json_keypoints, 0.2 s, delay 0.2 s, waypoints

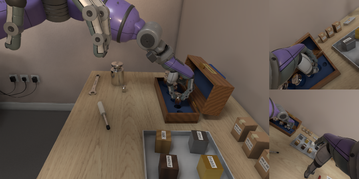R 412 82 317, 0 0 -100, 100 0 0, 96, tips 15 -12 123, 21 106 124, 4 106 125, -13 107 122. L 674 345 75, 4 -1 -100, -100 5 -4, 14, tips 15 -31 124, 24 -60 125, 7 -61 125, -10 -43 56. Camera 511 -146 380, 2 86 -50, 100 -1 3
{"right": {"points": [411.8, 82.1, 437.0, 354.0, 82.0, 316.9, 470.0, 82.0, 317.1], "thumb": [14.9, -12.0, 123.1], "index": [21.1, 105.6, 124.2], "middle": [3.9, 106.3, 125.3], "ring": [-12.6, 106.7, 121.6]}, "left": {"points": [669.3, 345.8, 194.7, 656.7, 345.4, 74.2, 691.1, 343.7, 75.5], "thumb": [15.3, -31.1, 124.2], "index": [24.3, -60.0, 125.0], "middle": [6.6, -61.0, 124.8], "ring": [-10.1, -43.0, 55.8]}}

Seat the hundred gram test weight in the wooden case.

{"right": {"points": [411.6, 81.9, 437.0, 353.7, 81.9, 317.0, 469.7, 81.8, 317.0]}, "left": {"points": [673.5, 349.9, 179.0, 669.0, 349.6, 58.6, 689.4, 348.8, 59.6], "thumb": [16.0, -44.6, 120.2], "index": [22.7, -53.7, 123.4], "middle": [6.1, -55.4, 122.9]}}
